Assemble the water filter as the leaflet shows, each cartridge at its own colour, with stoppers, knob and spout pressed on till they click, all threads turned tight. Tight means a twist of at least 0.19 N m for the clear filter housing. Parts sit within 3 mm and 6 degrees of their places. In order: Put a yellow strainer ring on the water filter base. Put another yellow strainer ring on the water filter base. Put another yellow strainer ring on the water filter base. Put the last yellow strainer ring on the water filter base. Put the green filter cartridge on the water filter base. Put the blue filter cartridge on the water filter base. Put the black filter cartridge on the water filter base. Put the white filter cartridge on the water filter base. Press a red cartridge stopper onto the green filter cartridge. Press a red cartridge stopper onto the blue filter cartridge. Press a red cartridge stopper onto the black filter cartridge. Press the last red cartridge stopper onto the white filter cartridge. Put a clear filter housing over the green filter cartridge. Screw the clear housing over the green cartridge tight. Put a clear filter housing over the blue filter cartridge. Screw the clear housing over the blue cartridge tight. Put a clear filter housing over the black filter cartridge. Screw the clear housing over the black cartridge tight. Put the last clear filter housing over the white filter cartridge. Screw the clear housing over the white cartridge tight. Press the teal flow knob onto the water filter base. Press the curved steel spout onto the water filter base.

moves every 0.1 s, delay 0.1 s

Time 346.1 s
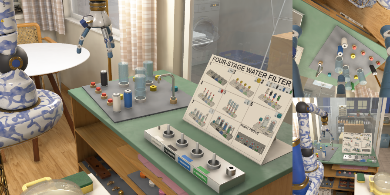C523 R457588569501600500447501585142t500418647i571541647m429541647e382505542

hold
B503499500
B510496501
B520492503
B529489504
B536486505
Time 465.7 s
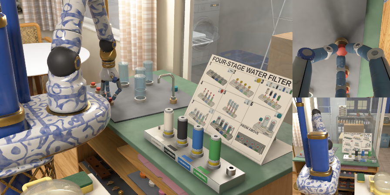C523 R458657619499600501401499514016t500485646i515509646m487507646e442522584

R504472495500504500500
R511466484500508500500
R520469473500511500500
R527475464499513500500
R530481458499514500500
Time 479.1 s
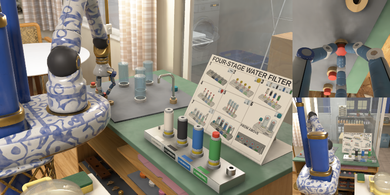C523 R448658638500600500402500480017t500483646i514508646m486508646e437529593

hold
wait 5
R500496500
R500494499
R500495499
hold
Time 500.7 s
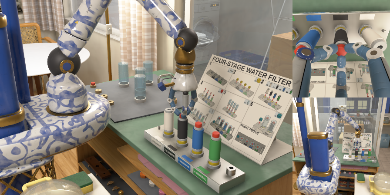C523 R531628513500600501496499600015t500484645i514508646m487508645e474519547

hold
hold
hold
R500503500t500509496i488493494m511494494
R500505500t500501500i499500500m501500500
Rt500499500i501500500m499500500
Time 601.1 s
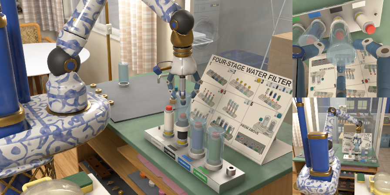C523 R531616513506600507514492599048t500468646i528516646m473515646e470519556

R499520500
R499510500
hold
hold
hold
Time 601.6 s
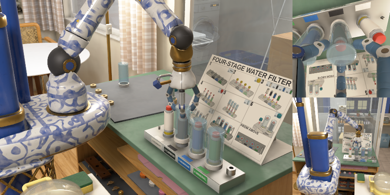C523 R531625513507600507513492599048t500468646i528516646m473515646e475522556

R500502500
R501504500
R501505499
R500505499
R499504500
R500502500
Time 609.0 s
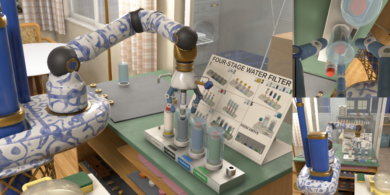C523 R531627513500600500413500451059t500463647i532519646m467519647e492563584

R499500500500442500500i501500500
R500500500499442500500e495484496
R500499500500442499500
R500499500500442499500e494482494
R500500499500442500500
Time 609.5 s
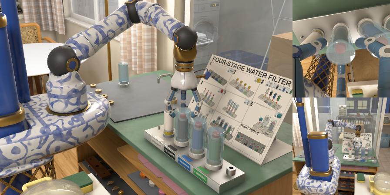C523 R531627513500600501501501400060t500462647i532519646m467519647e489554582

R500500500499442500500e494483492
R500499500500442499500
R499499501500442500500e492481490
R500499500500442500500
R500500500500442500500e493481488
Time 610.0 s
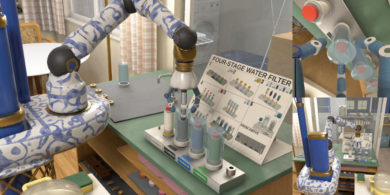C523 R530627513500600500583500444060t500462647i533519646m467519647e486543577

R500500500500442499500
R500500500500442499500e492481486
R500499500499442499500
R500499500499442500500e492483484
R499499500500442500500
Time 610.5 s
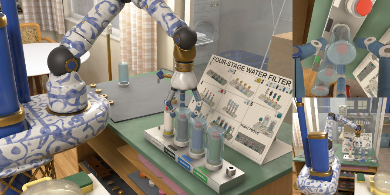C523 R531627513500600500583500555060t500462647i533519646m467519647e481533569

R500499500500442500500e492484481
R500499500500446499500
R500500500500466500500
R499500500500488500500
R500500500
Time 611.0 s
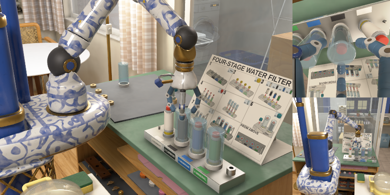C523 R531627513500600501515500599060t500462647i533519646m467519647e477525560

hold
R500500500500500500500t500503500i498499500m503498500
Rt500505500i496498500m505497500
R500500501499500500500t500505500
R501500501t500505500i496498500m505497500
Rt500506500i496498500m500500499
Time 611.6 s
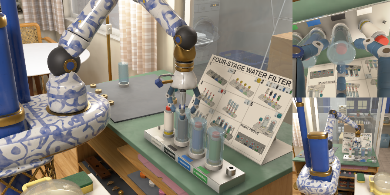C523 R531627513500600500515500599052t500466647i530517646m470517647e477525560

Rt500502499i499500500m502499499
Rt500507497i492495497m509495497
Rt500513495i485491494m517490494
R500499500500504500500t500517494i480489492m521488492
R500499500500524500500e504508511
R500500500500546500500m519489492
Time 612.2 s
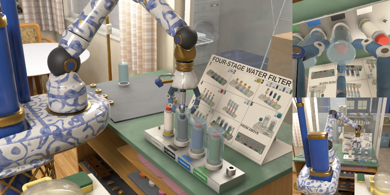C523 R531627513500600500521500598048t500468646i528515646m473516646e477525560

R500500501500557500500t500515495m519488492e508517520
R500500500500559500500
R500500500500559500500e509519519
R500500500501559500500
R500500500501559500500e509521517
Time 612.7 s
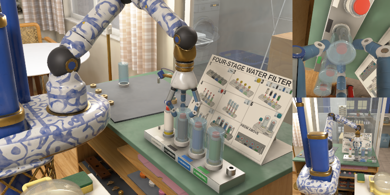C523 R531627513500600499595500532048t500469646i528516646m473516646e481534570

R500500500500558500500
R501500500500558500500e509522515
R500500500500559500500
R500500500500559500500e508521511
R500500500501559500500
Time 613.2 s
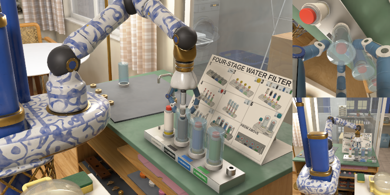C523 R531627513500600499580500439048t500468646i528516646m472516646e486545578

R501500500501559500500e507521508
R500500500500559500500
R500500500500559500500e507520506
R500501500501559500500
R500501500500558500500e506519505
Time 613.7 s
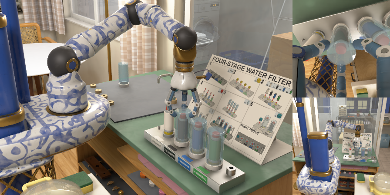C523 R531628513500600500473500404048t500469646i528516646m472516646e489555583

R500500499500558500500
R501501500500559500500e506519503
R500501500501559500500
R500501500501559500500e505516502
R500501499500555500500
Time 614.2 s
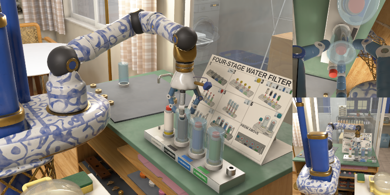C523 R531628513500600500402500478048t500469646i528516646m473516646e492564585

R501501500500535500500i480491492
R500500500500513500500
hold
hold
Rt500511497i485493495m514491495
R500499499t500504499i495497499m505497499
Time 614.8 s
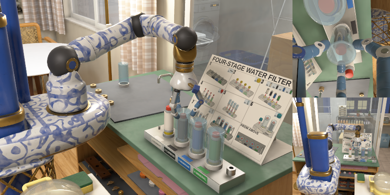C523 R531628513500600500402500520048t500469646i528516646m472516646e493568585

Rt500499500i501500500m500501500
Rt500499500i501501500m499501500
Rt500498500i502501500m499501500
R500500500500496500500t500498500i502501500m499501500e501502499
R500500500500476500500t500496500i503502500m498501500e500497498
R500500500500455500500i502501500m498501500
R499499500500444500500e496485498
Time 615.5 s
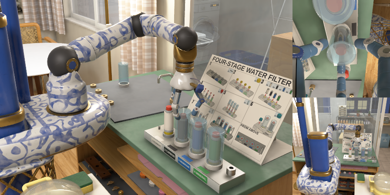C523 R531628513500600500400500497056t500464647i531518646m469518647e493567585

R499499500500441500500i501500500
R500500500500441500500e496485497
R500500500500441499500
R500500500500441499500e495484496
R500499500500441500500
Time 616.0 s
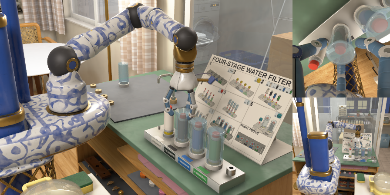C523 R531628513500600500456500410059t500463647i532518646m468519647e491558583

R500499500499441500500t500499500e494483494
R500500500500441499500
R500500500500442499500e494482493
R500499499499442500500
R500500500499441500500e493481491
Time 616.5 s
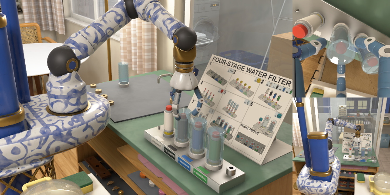C523 R531628513500600500558500419059t500462647i532518646m468519647e487549580

R500499500500441500500
R500499500500441500500e493480487
R500499500500441500500
R500500500500442500500e492481486
R500499500500442500500
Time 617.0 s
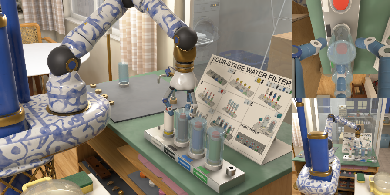C523 R531628513500600500599500514059t500462647i532518646m468519647e483538573

R500499500500441500500e491482484
R500499500500441499500
R499500500500441499500e491484483
R499500500500446500500
R500500501499466500500
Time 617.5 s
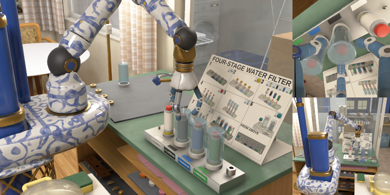C523 R530628513500600500534500594059t500462647i532518646m468519647e479528564

R501499500499487500500
R500499500500498500500
hold
R500500500t500503500i498499500m503498500
Rt500505500i496498500m505497500
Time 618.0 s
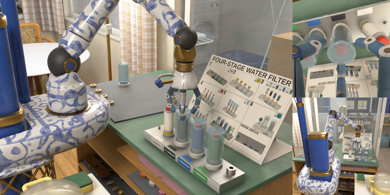C523 R531627513500600500514500599059t500462647i532518646m468519647e478526561

R500500501t500505500
R500500501501500500500t500505500i496498500m505497500
R500500500t500505500i496498500m500500499
Rt500500499i499499500
Rt500506498i493496498m509495497
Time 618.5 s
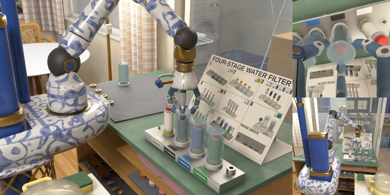C523 R531627513500600501515499599051t500467647i529517647m470517647e478526561

Rt500512496i486492495m517490494
R500500500500504500500t500517494i480489491m522488491
R500500500500524500500
R500500500500546500500m520488492e506512517
R500500500500557501500t500515495
R500500500500558501500e509519521
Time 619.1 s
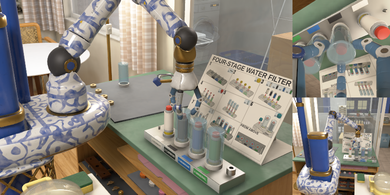C523 R531628513500600501547499588048t500468646i528515646m472516646e479528564

R500500500500558501500
R500500500500559500500e508520518
R500501500500559500500
R500500500500559501500e509521515
R500500500501559501500
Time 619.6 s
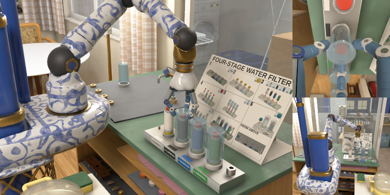C523 R531628513501600500600499500047t500468646i528515646m472516646e483538574

R500501500501559500500e508521512
R500501500501559500500
R500501500500559501500e508522510
R500501500501558501500
R500501500501558500500e507520508
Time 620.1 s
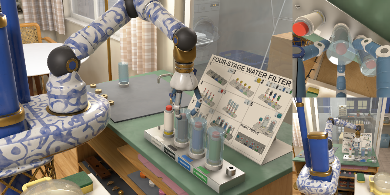C523 R531628513500600500547500412047t500468646i528515646m472516646e488549580

R500501500501559500500
R500501500500559501500i480491492e506520506
R500501500501559501500
R501501500501559500500e506518504
R501501500501559500500
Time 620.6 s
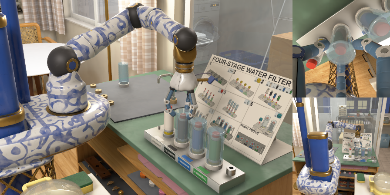C523 R531628513500600500444500417047t500468646i528516646m472516646e491559584

R500501500500559501500e505517503
R500501500500559501500
R500501500500555500500e504515501
R500501500501535500500
hold
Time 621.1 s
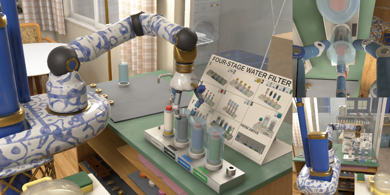C523 R531628513500600500400500509047t500469646i527516646m472516646e493567585

R501501500500502500500
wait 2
R500500500t500511497i485493495m515490495
Rt500504499i495497499m505497499
R499500499t500499500i501500500m500501500
Rt500499500i501501500m499501500
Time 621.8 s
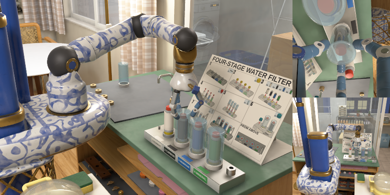C523 R531628513500600500402500520049t500468646i528516646m472516647e493568585

R500500500t500499500i501501500m499501500
R500500500500496500500t500498500i502501500m499501500
R500500500500476499500t500497500i503502500m497502500e498494500
R500500500500454499500
R500499500500443499500e496487499
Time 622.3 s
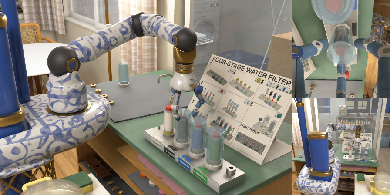C523 R531628513501600501400501497056t500464647i531518646m469518647e493567585

R500499500499441499500t500499500
R500499500499441500500t500499500e495485498
R499499500499441500500
R500500499500441499500t500499500i501500500e495483496
R500500500500441499500
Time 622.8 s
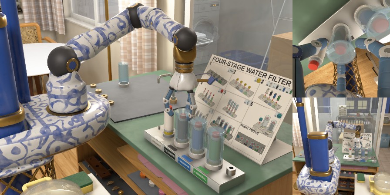C523 R530628513500600500456500410059t500463647i532519646m467519647e491558583

R500499500499441500500e495483494
R500499500500441500500
R500499500500442499500e494482492
R500499500500442499500
R500499501499441499500e493481491
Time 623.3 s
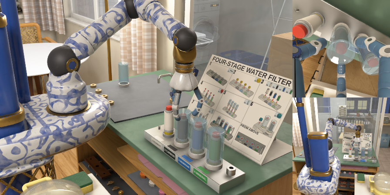C523 R531628513501600501558500419060t500462647i533519646m467519647e488549580

R500499500499441499500
R499500500499441500500e493481488
R499499500500441500500
R500499500500441500500e493481485
R500499499500442499500
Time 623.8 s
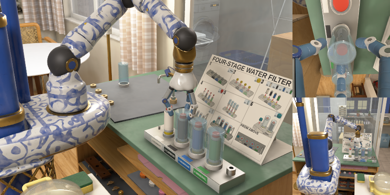C523 R530628513500600501599500514060t500462647i533519646m467519647e483538573

R500499500499442499500e492483484
R500499500499441499500
R500499501500441499500e492484482
R500499500500445500500
R500500500499465500500
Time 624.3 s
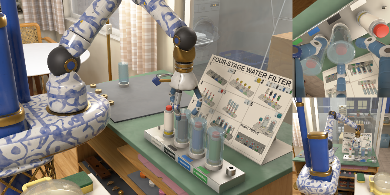C523 R530628513501600501544499590060t500462647i533519646m467519647e479528564

hold
hold
hold
Rt500503500i498499500m503498500
R501499500t500505500i496498500m505497500
Rt500505500
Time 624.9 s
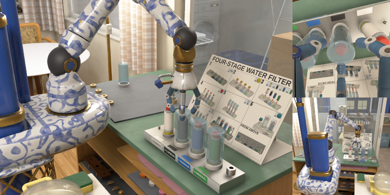C523 R530628513500600500514500599059t500463647i533519646m468519647e478526561

Rt500505500i496498500m505497500
Rt500501500i496498501m501500500
Ri499500501
Rt500506498i493496498m508495497
R500500500500504500500t500513496i486492494m516490494
R500501500500524500500t500517494i481489491m521487491
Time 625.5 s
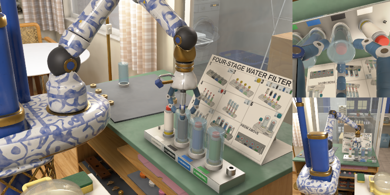C523 R531627513500600500515500599050t500467647i528516647m472517647e478526561

R500500500500545501500e507514516
R500500500501556501500
R500500500501559500500e509519520
R500500500500559500500
R500500500500559501500e509521518
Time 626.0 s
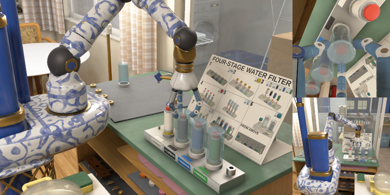C523 R531628513501600500585499552048t500468646i528515646m473517646e481532569

R500500500501559501500
R500500500501559501500e509521514
R500500500500559500500
R500500500500559500500i481491492m519487492e508521512
R500500500501558500500
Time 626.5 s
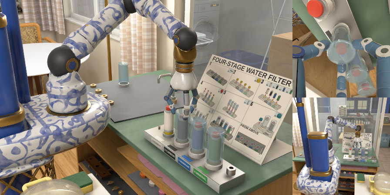C523 R531628513500600500586500449048t500468646i528515646m473517646e485543577

R501500500501558501500e508521509
R500500500501559501500
R500501500500559500500e507520507
R500501499500559500500
R500500500500559500500e506519505
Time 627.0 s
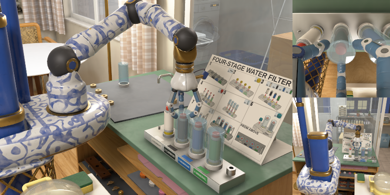C523 R531628513500600500506500400047t500468646i527515646m472516646e489554582

R500501500501559500500
R500501500501559500500e506519504
R501501499501559500500
R501501500500559501500e505516502
R500501500500559501500
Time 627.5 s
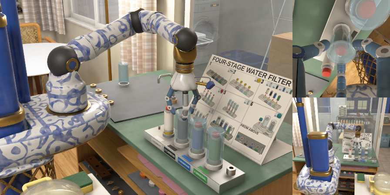C523 R531628513500600501409500458047t500469646i527516646m472516646e492563584

R500501500500555500500i481492493m518486492e503515503
R500501499500535500500
Ri478495492m516483492
R500500499500503500500m514482492
Ri476497492m513480492
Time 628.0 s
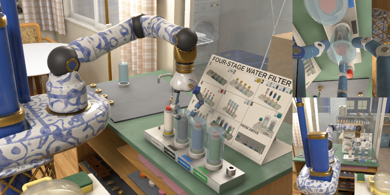C523 R531628513500600500402500519048t500469646i530512646m475519646e493569585

hold
R500500499500501500500t500511497i484495495m512488495
R500500499500497500500t500504499i494499499m504495499
R500499499500494500500t500499500i501500500m500501500
R500499499500495500500t500499500i501501500m499501500
Rt500498500i502500500m499501500
R499498500t500498500i502501500m499501500
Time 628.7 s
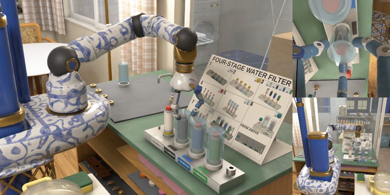C523 R531628513500600501401500512051t500467646i531514646m473520647e493568585

R499494501500499500500t500494500i504503500m495502500
R497484506500493500500t500494500i504505500m492502500
R495477513500487500500t500495500i502505500m493500500e488488509
R491479523500483500500i501504500e481489516
R488485531500481500500e475491522
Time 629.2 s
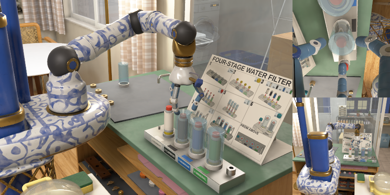C523 R529622516500600500400500502064t500460646i535518646m466522647e491564587

R486491535500480500500m499499500e471494524
R486496537500480500500e469496524
R486499537500481500500e468497523
R486500537500481501500e468497521
R486501536501480501500e468499519
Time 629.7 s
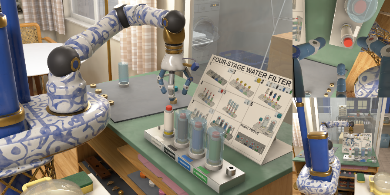C523 R524618532501600500405501470066t500460646i536520646m464521647e475561600

R486501536501480500500
R486501537500481500500
R486501537500481501500
R486502536500481501500e467501512
R486502536501481500500e466502511
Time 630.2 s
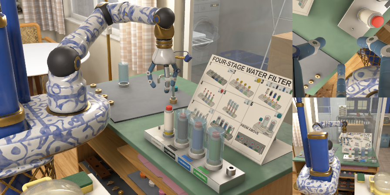C523 R516618554501600500424500435066t500460646i536520646m464521647e456561610

R485501537501480500500e465501509
R485501537500480500500e466500506
R486501536500481500500e468501505
R486501536501481501500e470502504
R486501537501480501500
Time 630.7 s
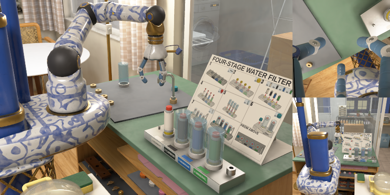C523 R508619574501600500451500413066t500460646i536520646m464521647e438562615

R487501534501482500500
R492500521501489500500
R497500508
hold
R500500499500500500500
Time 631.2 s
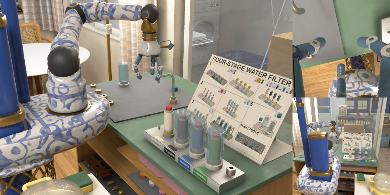C523 R503620587500600500475500403066t500460646i536520646m464521647e427562615

R499500502500499500500
R495500515500492500500
R489501529500485500500
R486501536500481500500e477503499
R486501536500480500500e479504499
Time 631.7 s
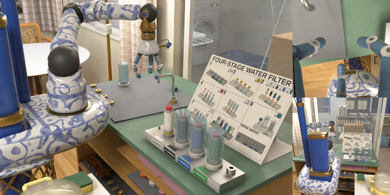C523 R501620593500600500486500401066t500460646i536520646m464521647e423562615

R486501536500480500500e480502498
R486501537501481500500e482501497
R486501537501481500500e485501497
R486501536501481500500e487500497
R486501536501480500500e488499497
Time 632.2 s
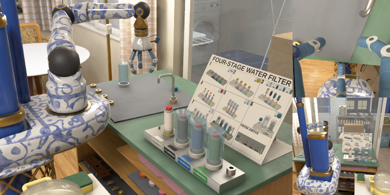C523 R494621613500600500522500402066t500460646i536520646m464521647e413563614

R486501536501480500500e490501498
R486501537500481500500
R486501537500481500500
R485502537501481500500
R486501536501480500500e498502500
